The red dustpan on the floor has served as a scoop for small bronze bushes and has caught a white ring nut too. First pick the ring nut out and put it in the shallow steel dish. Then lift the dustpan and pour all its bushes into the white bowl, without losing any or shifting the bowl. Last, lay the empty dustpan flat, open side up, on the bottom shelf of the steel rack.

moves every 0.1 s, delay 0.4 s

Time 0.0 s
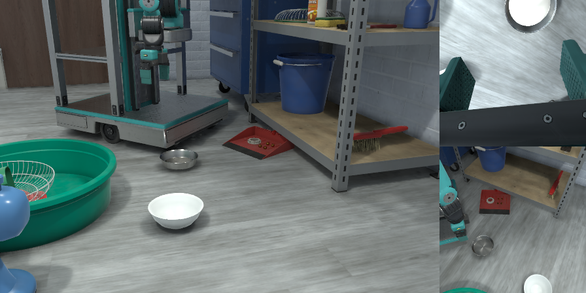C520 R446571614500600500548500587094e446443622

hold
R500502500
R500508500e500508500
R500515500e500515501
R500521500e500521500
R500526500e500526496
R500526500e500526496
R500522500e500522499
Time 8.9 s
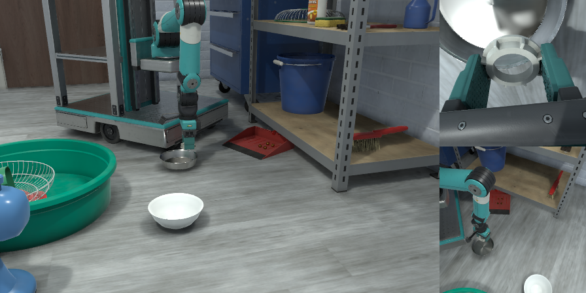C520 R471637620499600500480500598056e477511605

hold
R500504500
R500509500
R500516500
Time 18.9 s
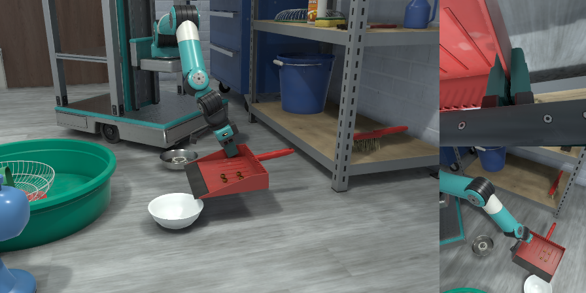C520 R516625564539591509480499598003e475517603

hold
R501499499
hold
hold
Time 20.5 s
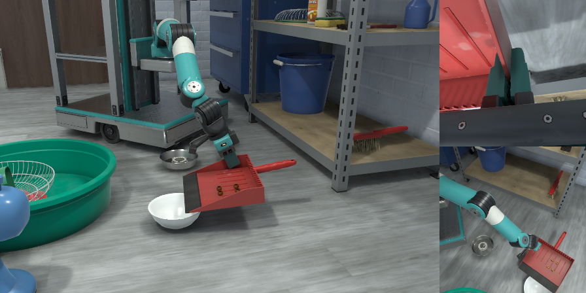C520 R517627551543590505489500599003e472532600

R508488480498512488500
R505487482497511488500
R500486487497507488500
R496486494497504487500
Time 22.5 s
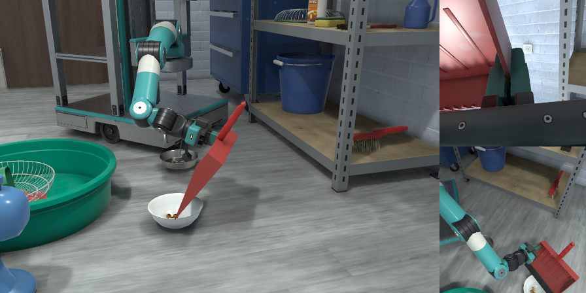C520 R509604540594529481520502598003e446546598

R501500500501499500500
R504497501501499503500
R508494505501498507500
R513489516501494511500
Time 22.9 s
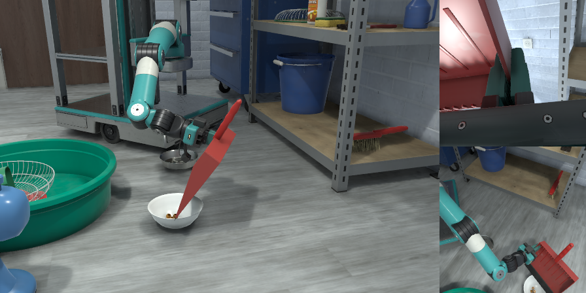C520 R508604540595526481520501598003e445548599

R516486531500488515500
R515484548500482516500
R513485560499478515500
R511486564498476514500
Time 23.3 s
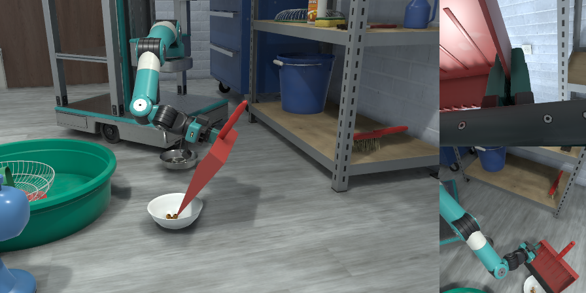C520 R510603541593533484517500598003e446543598

R511486565497475514500
R512486564496474513500
R513486564495474513500
R514487564493474512500
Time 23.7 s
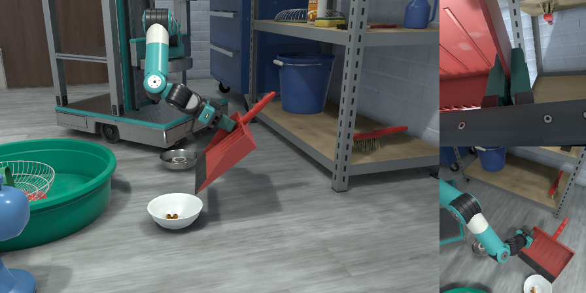C520 R516597562585552507491501600003e453520599

R514489562492474511500
R516490561492473510500
R518491559491474510500
R521494556491474508500
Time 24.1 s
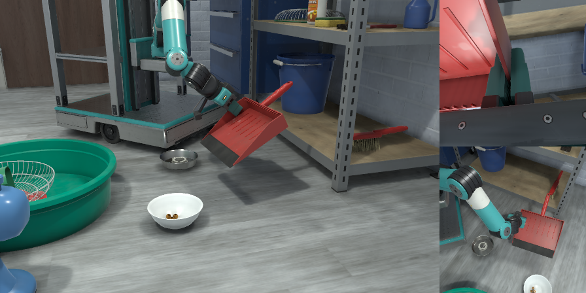C520 R521591589566568532456500590003e464500606

R524497554490474507500
R527501551490474505500
R531504548490474504500
R537510544491474503500
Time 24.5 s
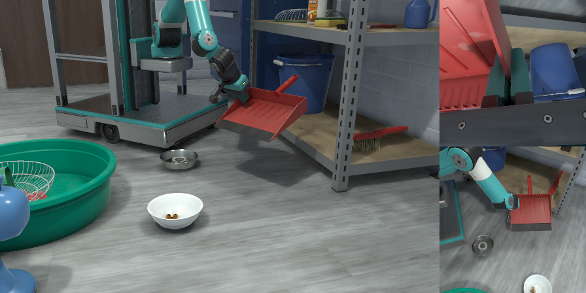C520 R528588615539581544425500567003e479485619

R541515539491475502500
R545521532492476500500
R549525526493478499500
R551531518495480499500
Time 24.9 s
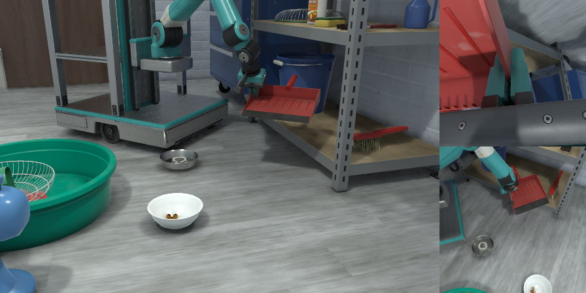C520 R541589636514589543406499533003e496480634

R551533512496483498500
R550536505498486498500
R550537500499488498500
R543537497499491498500
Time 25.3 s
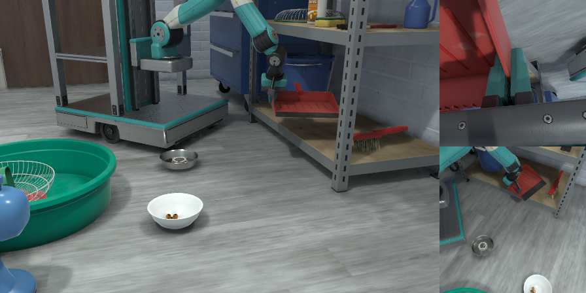C520 R560599649498593536400498498003e514489647

R534533496500493498500
R519526496
R508521496500499498500
R504513497
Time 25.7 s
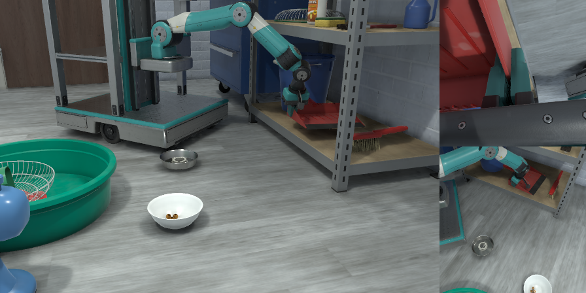C520 R581614652491594532403498477003e527514651

R501508498
R501503498
hold
hold
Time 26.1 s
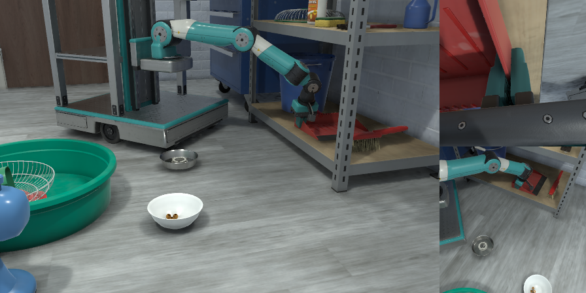C520 R588625651490594531404499472003e530537651

hold
R500501500500500500532
hold
R500501500500500500500
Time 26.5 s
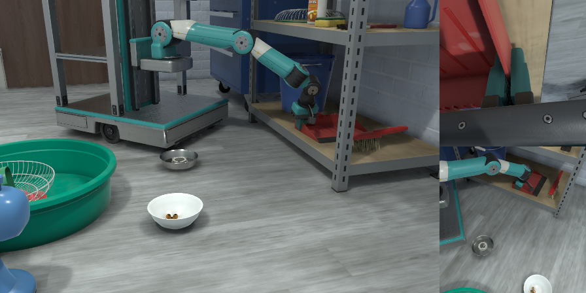C520 R588626651491594532404500472003e530539651

hold
hold
hold
R501497499
R501492497
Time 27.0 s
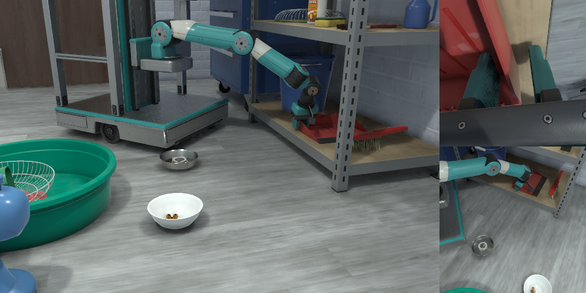C520 R588626651491594533404500472035e530540651

R501483493
R499474490
R491470488
R477473486
R462480485
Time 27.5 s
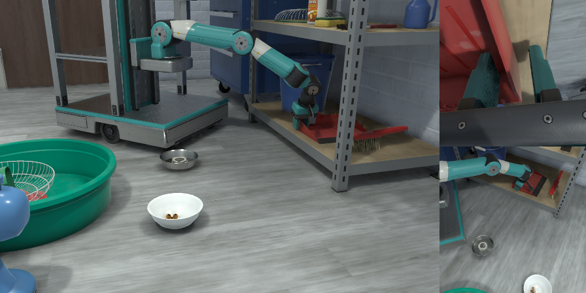C520 R588625650491594532404500472035e529539650

R450485484
R445488485
R445490486
R453492488
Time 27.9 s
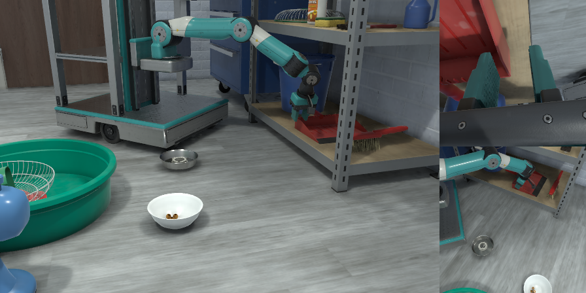C520 R584614645491594532404500472035e528524648

R468495492
R482497495
R492498498
hold
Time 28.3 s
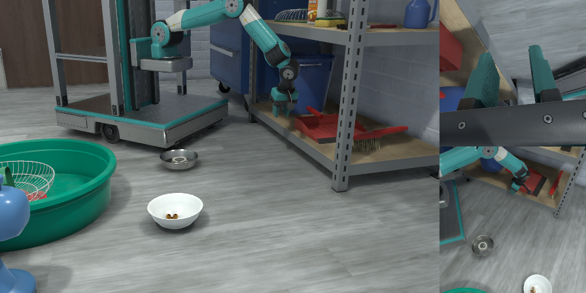C520 R562609639491594532404501472035e520504643

hold
hold
hold
hold
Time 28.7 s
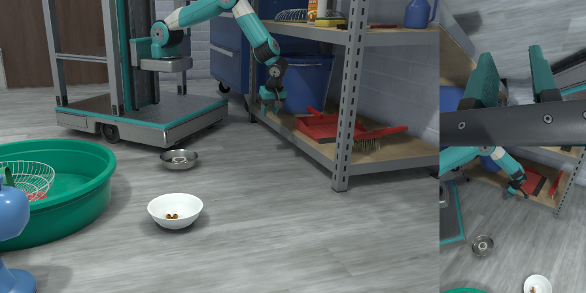C520 R553607636491594532404500472035e516498641

R500501501
hold
hold
hold
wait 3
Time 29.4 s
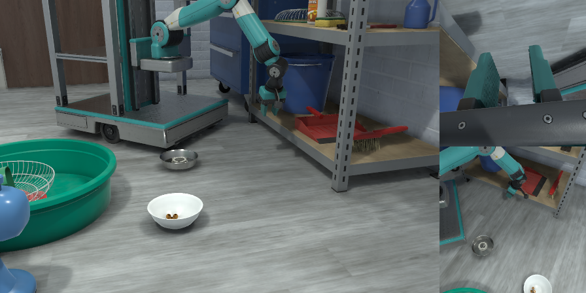C520 R553607637491594532404500472035e516498641

hold
hold
hold
hold
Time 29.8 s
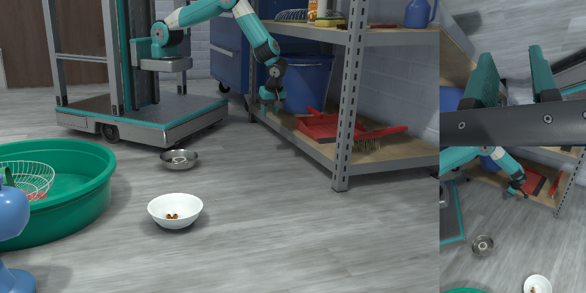C520 R553607637491594532404500472035e516498641

hold
hold
hold
hold
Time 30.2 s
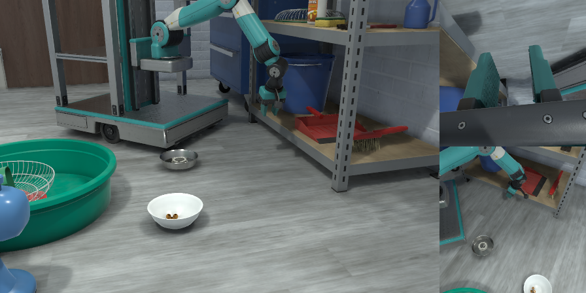C520 R553607637491594532404500472035e516498641

done
